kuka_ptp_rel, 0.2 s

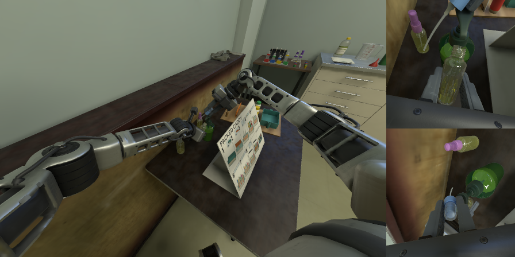R joints 60 47 -48 68 -83 76 -146, 582 -266 184, 26 59 -76, -31 -70 -65, 20. L joints 73 -10 -100 52 -116 26 14, 551 -218 91, 43 -62 -65, -86 -50 -9, 29. Torso joints 397. Base. Head -19 41. Camera 119 -27 527, 71 -25 -66, -33 -95 0

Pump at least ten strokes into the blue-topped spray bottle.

R: PTP_REL {A1 -2.11, A2 -0.54, A3 -0.12, A4 -1.59, A5 -0.01, A6 -1.74, A7 -2.42}
R: GRIP(0.0)
L: PTP_REL {A1 -0.14, A2 -0.30, A3 0.01, A4 -0.71, A5 0.71, A6 -0.13, A7 -0.82}
L: GRIP(0.0)
